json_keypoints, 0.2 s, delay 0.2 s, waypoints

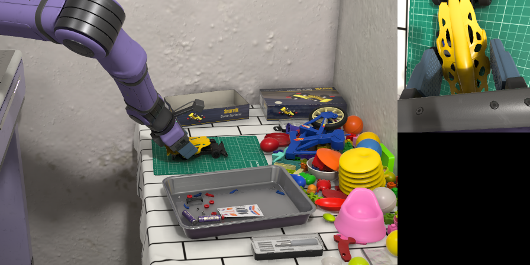R 785 -24 48, 55 39 -74, 29 -92 -28, 60. Camera 634 -1597 777, 11 91 -40, 99 -12 0
{"arm": {"points": [718.9, -71.1, 136.1, 773.4, 12.8, 58.7, 796.4, -60.3, 36.7]}}

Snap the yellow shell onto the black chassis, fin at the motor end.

{"arm": {"points": [736.6, -24.1, 166.3, 800.6, 30.3, 72.4, 808.5, -45.7, 65.1]}}
